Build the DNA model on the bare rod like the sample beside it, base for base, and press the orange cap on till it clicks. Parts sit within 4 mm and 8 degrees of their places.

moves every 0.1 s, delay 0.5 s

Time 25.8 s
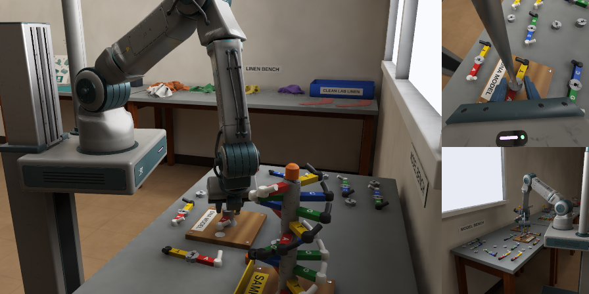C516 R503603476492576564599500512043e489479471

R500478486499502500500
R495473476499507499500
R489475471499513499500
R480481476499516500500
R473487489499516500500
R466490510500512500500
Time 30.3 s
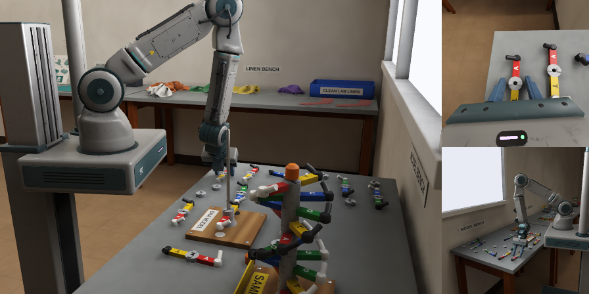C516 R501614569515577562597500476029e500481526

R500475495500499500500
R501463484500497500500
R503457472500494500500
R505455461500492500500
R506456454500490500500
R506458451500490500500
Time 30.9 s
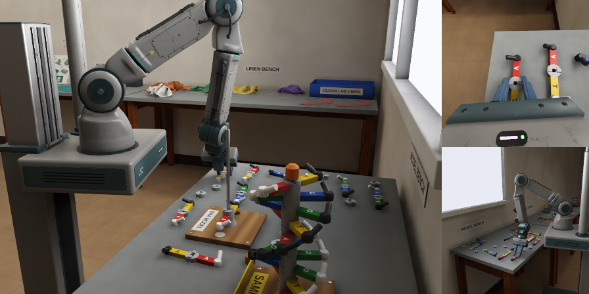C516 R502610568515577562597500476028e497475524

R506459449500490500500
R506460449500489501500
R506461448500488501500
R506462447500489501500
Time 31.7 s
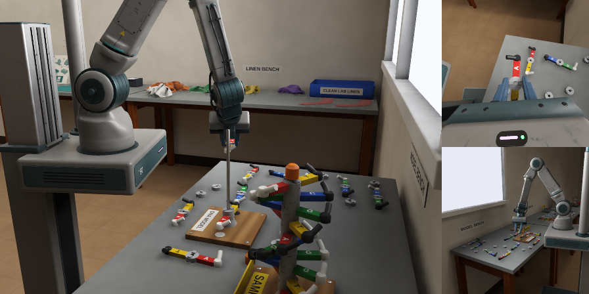C516 R506575534500577564600499501028e467449502

R502467445501488500500
R497474446501489501500
R493483449500490501500
R489494458500492500500
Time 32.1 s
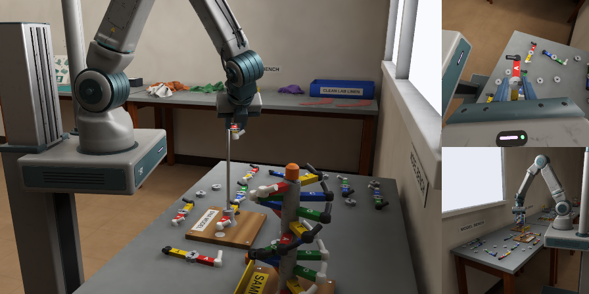C516 R508559511490577563599500516028e461447498

R487502468500494500500
R489506479501496500500
R493506488500497500500
R496503495
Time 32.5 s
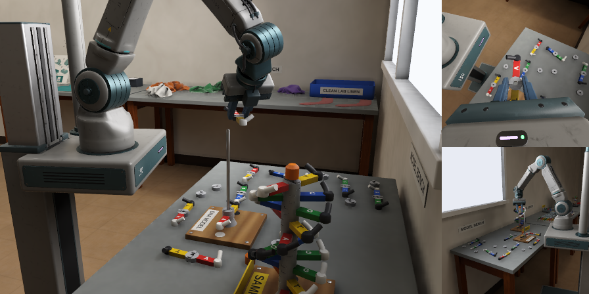C516 R508546488479576561595500532028e462448491

hold
R500500500
hold
hold
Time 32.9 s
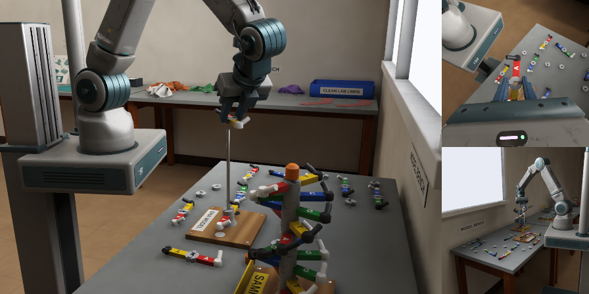C516 R503547476475576560592500539028e464450487

hold
hold
R499502501
R498503502
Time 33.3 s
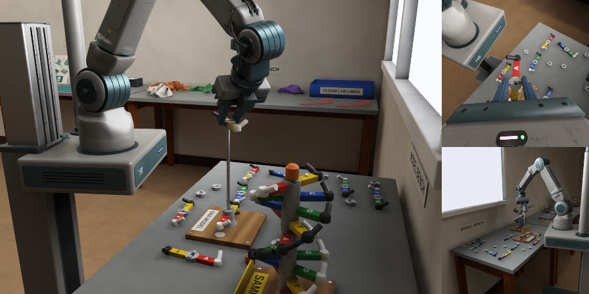C516 R503547475474576559592500540028e464450487

R498504502
R500505501
R500506500
R500506500
R500506500
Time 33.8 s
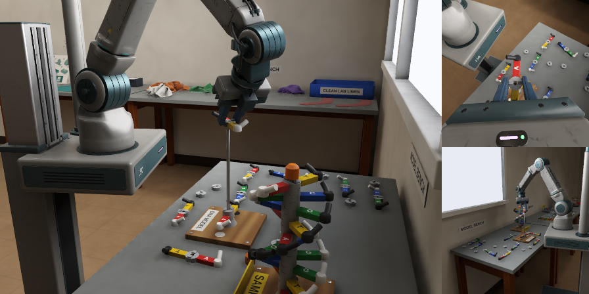C516 R502548475474576559592500540028e464450487

R500505500
hold
hold
hold
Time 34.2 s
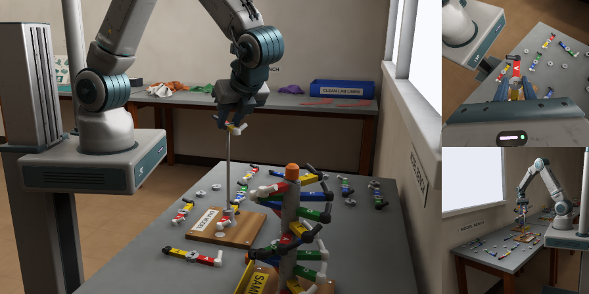C516 R502550476474576559592500540028e465451487

R500511500
R500524500
R500538500
R500547500
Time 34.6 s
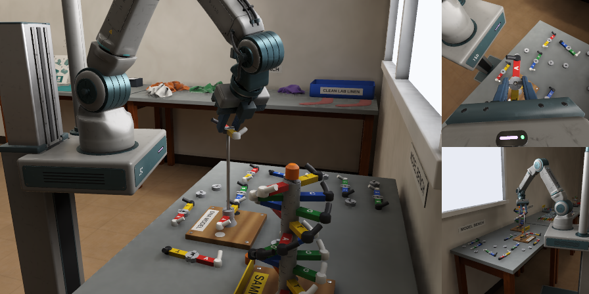C516 R502552476474576559592500540028e466451486

R500552500
R500554500500500500500
R500553500
R500550500e525531487
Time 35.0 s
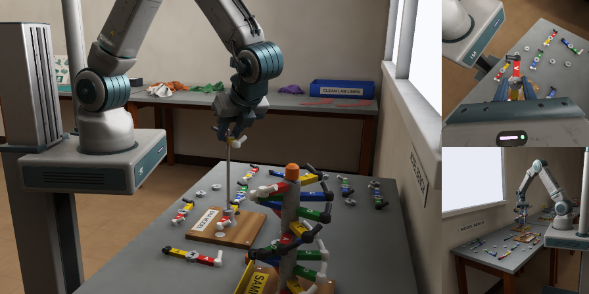C516 R502561476474576559592500540028e470455483

R500543500
R500534500
R500524500
R500515500
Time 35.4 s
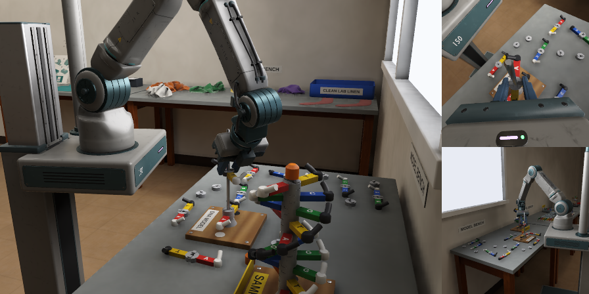C516 R502583476474576560592500540028e481467476

R500507500
hold
hold
R500500500500500500515
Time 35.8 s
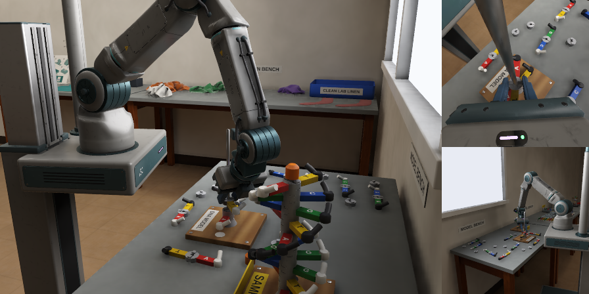C516 R502599476474576559592500540028e488477472

hold
hold
hold
hold
hold
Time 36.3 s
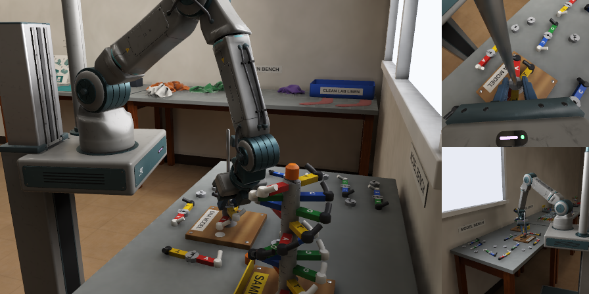C516 R502601476474576559592500540028e489478472

hold
hold
R503489495
R507478489500498500500
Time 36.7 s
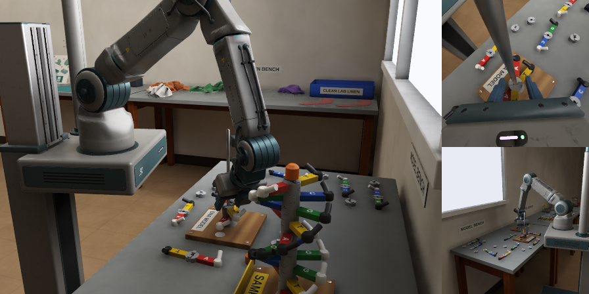C516 R502601476474576559592500540043e489478472

R516472485499492499500
R524474486498485499500
R529481496498480499500
R528489509498479500500
R522494529500484500500
R513496546501491501500
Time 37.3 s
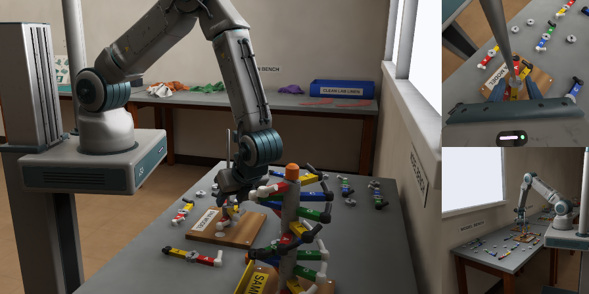C516 R504595472473576559591500542043e487475473

R501498557502499502500
R492501563502504502500
R482504564502508501500
R475506562500509499500
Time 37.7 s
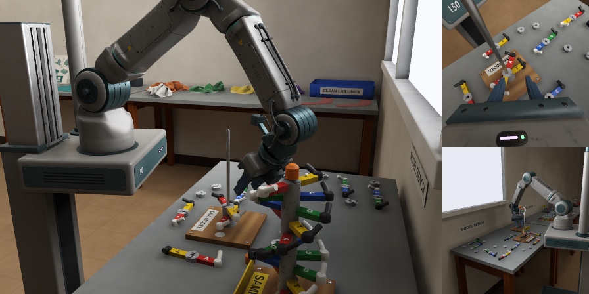C516 R516588473459578547575500566043e492476481

R471510559500510499500
R470514558500511500500
R471517554501510500500
R473519548501509500500
